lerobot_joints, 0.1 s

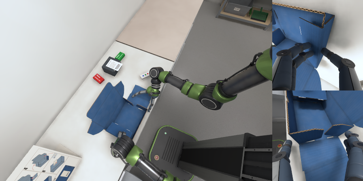R joints 16 -2 79 40 -108 -25, 445 -139 60, 40 71 -57, 91 -26 32, 126, tips 0 -75 146, 12 74 147, -12 75 146. L joints -12 -9 101 -20 -80 -69, 475 129 78, 33 -40 -86, 4 91 -41, 21, tips 0 17 144, 12 -25 146, -12 -17 146. Torso joints 805. Base. Camera 323 132 903, 21 -37 -91, -90 -43 -4
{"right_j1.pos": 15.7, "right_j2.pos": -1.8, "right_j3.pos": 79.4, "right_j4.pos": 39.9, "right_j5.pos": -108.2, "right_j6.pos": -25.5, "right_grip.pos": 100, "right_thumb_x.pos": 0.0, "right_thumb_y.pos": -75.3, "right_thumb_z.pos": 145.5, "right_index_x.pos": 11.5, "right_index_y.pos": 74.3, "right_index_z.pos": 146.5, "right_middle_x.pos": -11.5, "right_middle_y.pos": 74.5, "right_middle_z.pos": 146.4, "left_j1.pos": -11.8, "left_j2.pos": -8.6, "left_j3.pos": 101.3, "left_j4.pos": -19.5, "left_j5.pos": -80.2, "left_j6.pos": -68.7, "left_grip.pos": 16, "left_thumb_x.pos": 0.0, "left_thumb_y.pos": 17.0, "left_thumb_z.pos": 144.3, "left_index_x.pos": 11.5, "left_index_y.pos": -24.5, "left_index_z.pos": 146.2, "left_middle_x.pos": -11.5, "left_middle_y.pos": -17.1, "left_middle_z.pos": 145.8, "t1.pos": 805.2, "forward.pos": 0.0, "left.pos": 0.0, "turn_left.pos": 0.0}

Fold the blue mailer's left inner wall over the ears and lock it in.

{"right_j1.pos": 7.7, "right_j2.pos": -3.9, "right_j3.pos": 87.4, "right_j4.pos": 39.6, "right_j5.pos": -108.4, "right_j6.pos": -11.8, "right_grip.pos": 100, "right_thumb_x.pos": 0.0, "right_thumb_y.pos": -75.3, "right_thumb_z.pos": 145.6, "right_index_x.pos": 11.5, "right_index_y.pos": 73.9, "right_index_z.pos": 146.7, "right_middle_x.pos": -11.5, "right_middle_y.pos": 74.3, "right_middle_z.pos": 146.6, "left_j1.pos": -11.9, "left_j2.pos": -8.5, "left_j3.pos": 101.0, "left_j4.pos": -19.8, "left_j5.pos": -80.2, "left_j6.pos": -68.6, "left_grip.pos": 5, "left_thumb_x.pos": 0.0, "left_thumb_y.pos": 14.2, "left_thumb_z.pos": 143.4, "left_index_x.pos": 11.5, "left_index_y.pos": -20.3, "left_index_z.pos": 145.4, "left_middle_x.pos": -11.5, "left_middle_y.pos": -14.4, "left_middle_z.pos": 145.0, "t1.pos": 805.0, "forward.pos": 0.0, "left.pos": 0.0, "turn_left.pos": 0.0}
